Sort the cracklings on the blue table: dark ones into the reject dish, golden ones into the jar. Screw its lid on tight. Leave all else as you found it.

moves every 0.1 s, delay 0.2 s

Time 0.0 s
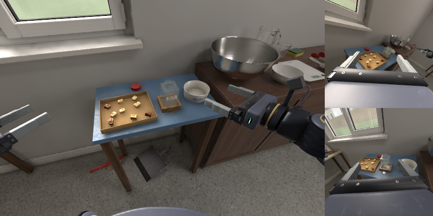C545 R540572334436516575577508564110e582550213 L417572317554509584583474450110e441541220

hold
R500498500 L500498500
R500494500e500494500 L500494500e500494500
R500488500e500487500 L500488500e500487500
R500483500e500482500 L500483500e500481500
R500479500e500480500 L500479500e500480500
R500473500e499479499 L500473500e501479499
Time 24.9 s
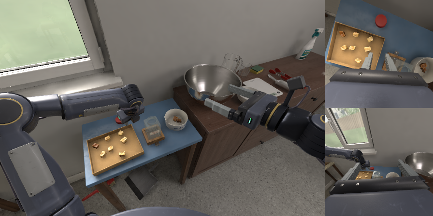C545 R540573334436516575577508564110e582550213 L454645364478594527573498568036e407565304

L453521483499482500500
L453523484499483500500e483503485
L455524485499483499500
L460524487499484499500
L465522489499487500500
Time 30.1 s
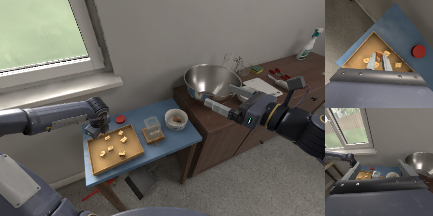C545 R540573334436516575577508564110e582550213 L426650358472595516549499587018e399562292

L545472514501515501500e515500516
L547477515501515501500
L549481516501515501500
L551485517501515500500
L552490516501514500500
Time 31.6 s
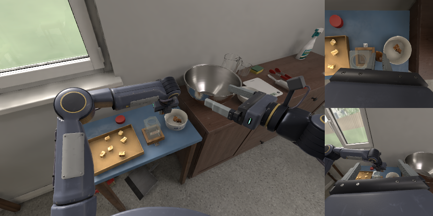C545 R540573334436516575577508564110e582550213 L503645383491593536597500525018e441580327

L526542508502511500500e518529512
L518540505501507500500e513528510
L509534503
L505530501
L502521500
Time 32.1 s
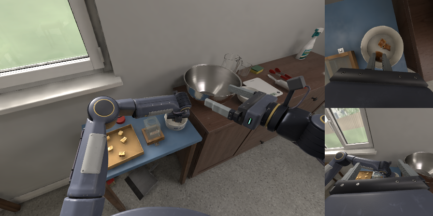C545 R540573334436516575577508564110e582550213 L518667387497592538600501506018e451595333

L500514499500500499511
L499507499
hold
hold
hold
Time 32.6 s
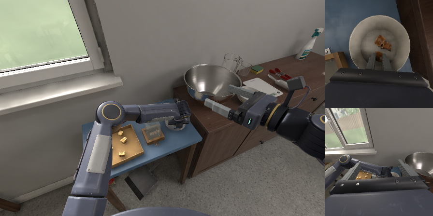C545 R540573334436516575577508564110e582550213 L519676387498592538600500506024e452598334

hold
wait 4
L498499499
hold
hold
hold
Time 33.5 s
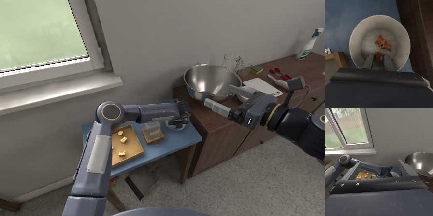C545 R540573334436516575577508564110e582550213 L519676387498592538600500506029e452598334

L499484498
L497468496
L493458491
L489454486499500500516
L484454480498500500500
L479457475498499500500
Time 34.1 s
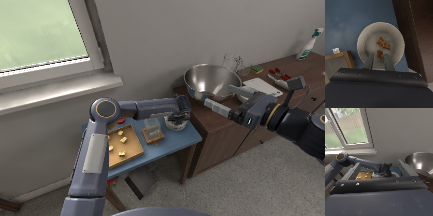C545 R540573334436516575577508564110e582550213 L517662385498592538600500506029e447588331

L473463472498499500500
L469469469498499500500e466477482
L464477467498499500500
L460485467497500500500
L458494467
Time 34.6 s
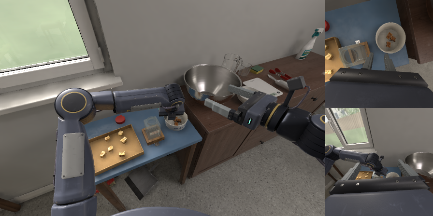C545 R540572334436516575577508564110e582550213 L504641371498593536600499507045e430573321

L457502468498499500500
L456510469498499500500e463491474
L457516472497499500500
L456522474
L459524477498500500500
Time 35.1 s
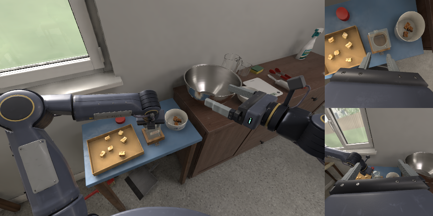C545 R540573334436516575577508564110e582550213 L481642354498594533600499508045e410566307

L459527479498499500500
L462529481498499500500e477504480
L465530483e479507484
L469527486498500500500e483507487
L475523488e487506490
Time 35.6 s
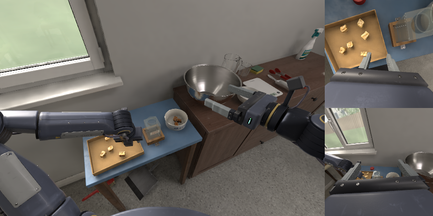C545 R540573334436516575577508564110e582550213 L459657343498596529600500509045e396567295

L480519491e490506493
L486513494e493504496
L491509496e495503497
L495504497
hold
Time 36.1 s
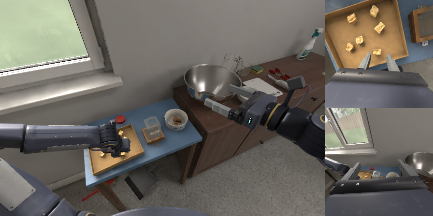C545 R540573334436516575577508564110e582550213 L448667339498596528600500509045e391569291

hold
L501499500
L501501500500499500500
L500508502500497500500
L499514504500496500500
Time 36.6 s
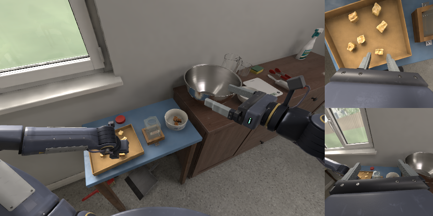C545 R540572334436516575577508564110e582550213 L447668338498596528600500509045e391569291

L499515504500496500500
L500512502500496500500
L500509501
L500506501
L500503501
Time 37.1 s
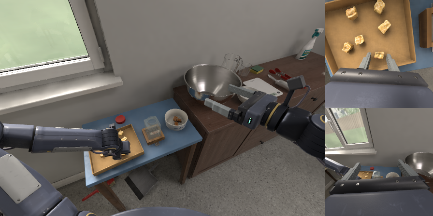C545 R540572334436516575577508564110e582550213 L447675340496596527599500516045e391575297

hold
hold
L500499499500500500474
hold
hold
hold
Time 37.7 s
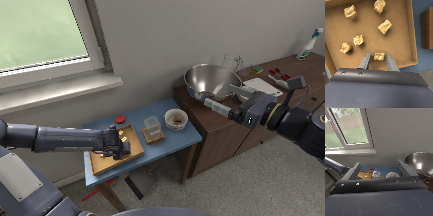C545 R540572334436516575577508564110e582550213 L447676341496596527599500516035e391575298

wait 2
L500498499
L501491499500500500490
L501483499
L500480499e501488489
L499482499e500490489
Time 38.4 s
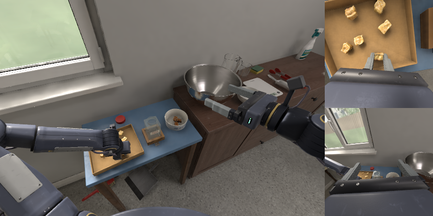C545 R540572334436516575577508564110e582550213 L447673340496596527599500516025e392572295

L499489500
hold
hold
hold
hold
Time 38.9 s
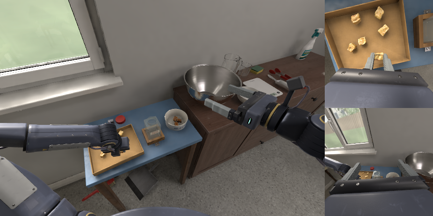C545 R540573334436516575577508564110e582550213 L447668341496596527599500516025e392570292

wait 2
L507487504501503500500
L515474511501506500500
L522466517502510500500
L526465521502512500500e508497506
L531465524502514500500e509502514
L534468526502514500500e511505520
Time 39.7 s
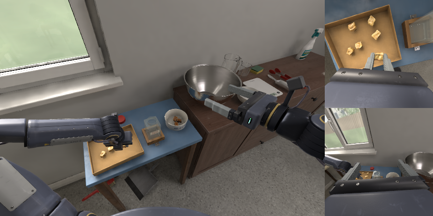C545 R540573334436516575577508564110e582550213 L456655348499595530600500503025e395566293

L535473528502513500500
L536478528502513499500
L536484528502513499500
L532491525502511500500
L527496521502507500500
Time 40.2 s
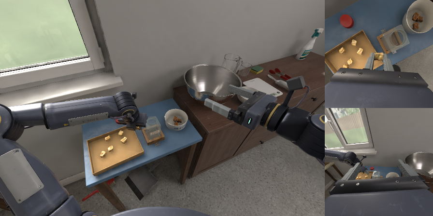C545 R540573334436516575577508564110e582550213 L475641363508595532597499477025e404571306

L520501515501503500500
L512505509
L507506505501501500511
hold
L500501500
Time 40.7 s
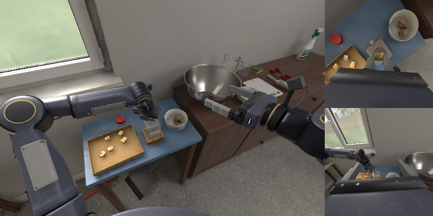C545 R540573334436516575577508564110e582550213 L485642370510594532595500470025e411575314

hold
hold
hold
hold
hold
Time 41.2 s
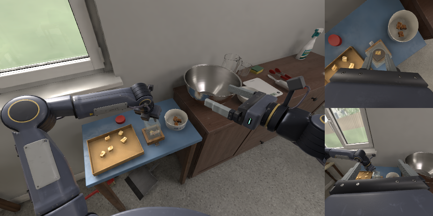C545 R540573334436516575577508564110e582550213 L485643371510594533595500470036e411575315

L489494494
L477491488500501500500e480496483
L466498483499502500500
L459508481499503500506
L457515482499504500500
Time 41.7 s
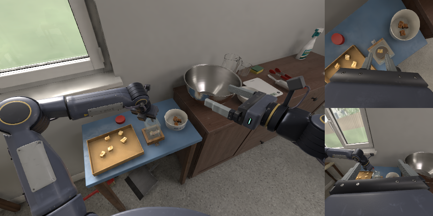C545 R540572334436516575577508564110e582550213 L478641367510594532595500469036e404573308

L458521483499504500500
L461527486499504500500
L465529490499504500500e477513483
L470530494499503500500e480516489
L477529496500502500500e485516494
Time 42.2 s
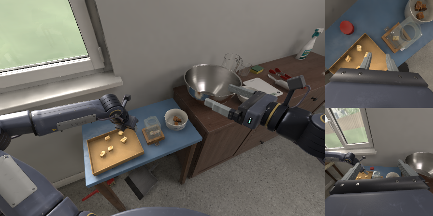C545 R540572334436516575577508564110e582550213 L456652359512595530593500462042e389576295

L483526498500502501500
L488521500500502501500
L492515501
L495509500
L498504500
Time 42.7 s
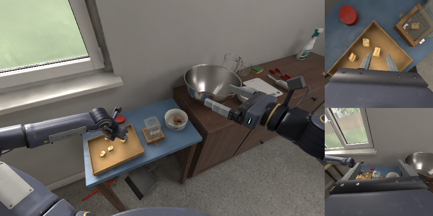C545 R540573334436516575577508564110e582550213 L446667359513595529591500458042e383583293

hold
hold
L500499499
L500500499
L501507501
L502514503
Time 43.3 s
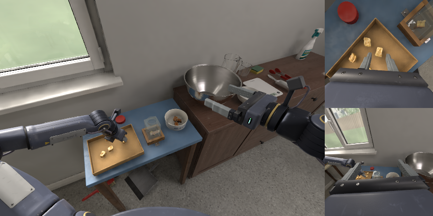C545 R540573334436516575577508564110e582550213 L445668359513595529591500458042e383584294

L502515503
L502512502
L502509501
L502506501500500500500
L501503500
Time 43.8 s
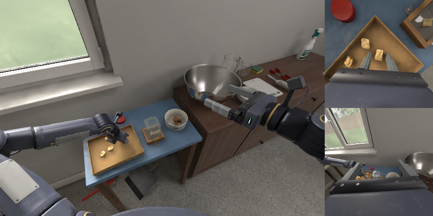C545 R540573334436516575577508564110e582550213 L446675360513595529591500458042e384588297

hold
hold
L500499499500500500471
hold
hold
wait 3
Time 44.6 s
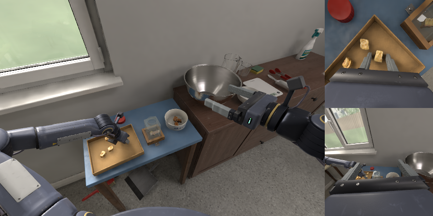C545 R540573334436516575577508564110e582550213 L446676361513595529591500458025e384589298

hold
hold
L500495499
L500486499500500500490
L500481499e499493494
L500480500
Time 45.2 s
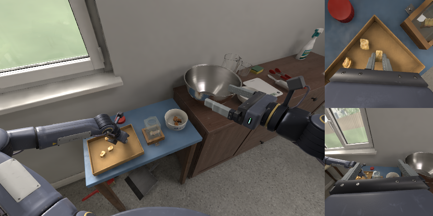C545 R540573334436516575577508564110e582550213 L446674361513595528591500458020e384587297

L500485500
L500493499
hold
L500499499
hold
